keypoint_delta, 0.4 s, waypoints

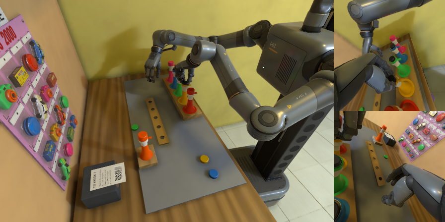R -85 506 880, -1 100 -2, -50 -2 -86, 40, tips 16 19 124, 26 75 125, 6 76 124, -13 40 67. L 76 464 772, -1 100 2, 64 3 -77, 20, tips 16 -25 124, 25 -62 125, 6 -62 124, -13 -41 64. Base. Camera 626, -2 65 76, 100 3 0

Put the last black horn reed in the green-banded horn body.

R499500498502500504497500497t500500500i500500499m500500500r500500500 L500496500511499486489499514t500506500i501489500m500487501r500500502 B500500500
